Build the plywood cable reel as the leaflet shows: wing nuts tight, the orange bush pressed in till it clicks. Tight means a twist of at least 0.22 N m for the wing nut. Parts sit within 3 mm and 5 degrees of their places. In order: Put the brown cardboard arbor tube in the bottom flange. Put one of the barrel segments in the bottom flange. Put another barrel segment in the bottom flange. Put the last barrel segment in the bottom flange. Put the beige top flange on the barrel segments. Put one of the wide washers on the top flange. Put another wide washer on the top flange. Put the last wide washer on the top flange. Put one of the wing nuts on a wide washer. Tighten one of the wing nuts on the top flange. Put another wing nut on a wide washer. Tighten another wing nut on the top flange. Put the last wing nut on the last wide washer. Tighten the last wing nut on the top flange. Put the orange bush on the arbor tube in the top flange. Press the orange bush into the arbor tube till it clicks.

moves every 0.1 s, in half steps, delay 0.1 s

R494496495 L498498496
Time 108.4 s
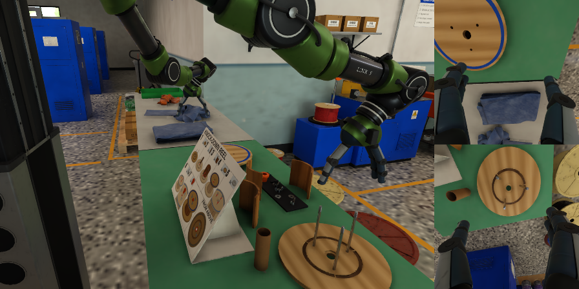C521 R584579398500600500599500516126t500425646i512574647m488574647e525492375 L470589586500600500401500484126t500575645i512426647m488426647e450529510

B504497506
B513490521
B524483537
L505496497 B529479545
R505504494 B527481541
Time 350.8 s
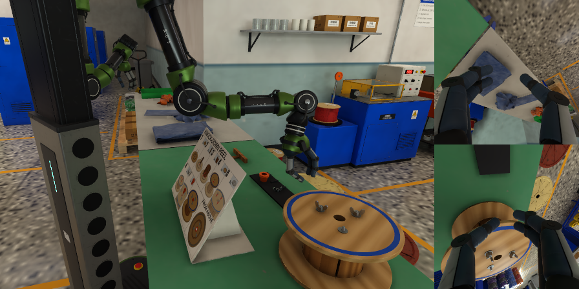C521 R574605455543590498588459524022t500480645i512519647m488519647e479544458 L380560616502597526413489549045t500532646i512469646m488469646e368547521

R477516611560612521500
R479516610551610541500
R481516606539608556500
R481522604526608561500
R481534604516608560500
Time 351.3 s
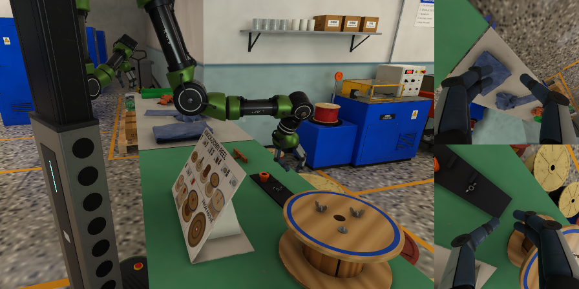C521 R570609474529596501583476449022t500480645i512519647m488519647e483543459 L380560616502597526413489549045t500532646i512469646m488469646e368547521

R479564604511610545500
R478594601507604526500
R480610574506580511500
R487606544504550501500
R493576519
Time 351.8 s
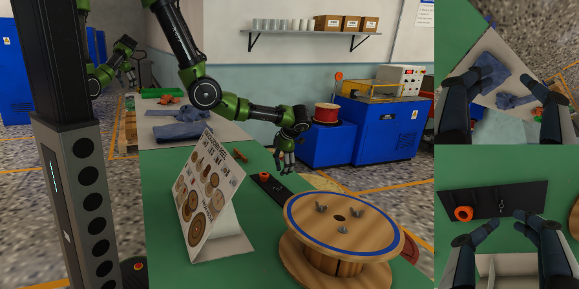C521 R566623494500600498532498405022t500480645i512519647m488519647e491540464 L380560616502597526413489549045t500532646i512469646m488469646e368547521

R497546507
hold
hold
hold
hold
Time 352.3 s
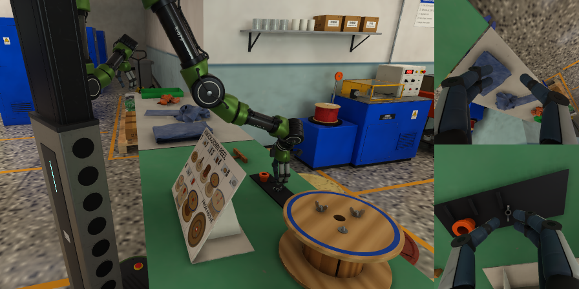C521 R565633497500600499522499402022t500480645i512519647m488519647e493539465 L380560616502597526413489549045t500532646i512469646m488469646e368547521

hold
R499518497502496501500
R497538497502490501500
R499552497
R497554497
R499536497
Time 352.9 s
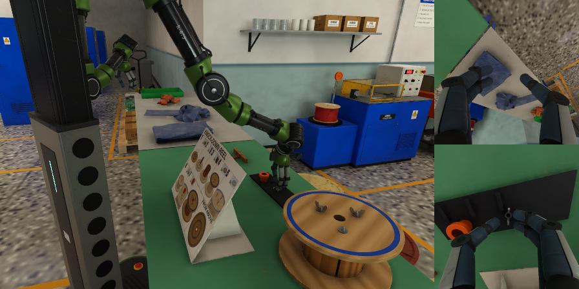C521 R565638496500600500525500403022t500480645i512519647m488519647e498536465 L380560616502597526413489549045t500532646i512469646m488469646e368547521

R496518499
hold
hold
hold
hold
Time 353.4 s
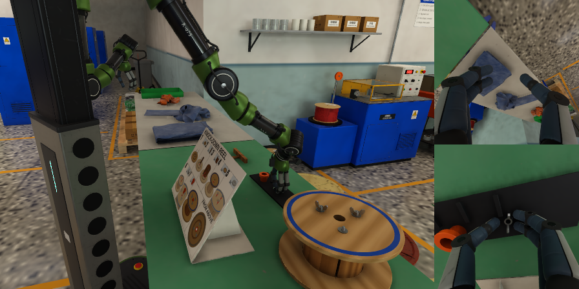C521 R565643496500600500526500403022t500480645i512519647m488519647e503533466 L380560616502597526413489549045t500532646i512469646m488469646e368547521

Rt500505500i500495500m500494500
hold
Ri500495500
Rt500505500i500495500m500494500
Rt500505500i500495500m500494500
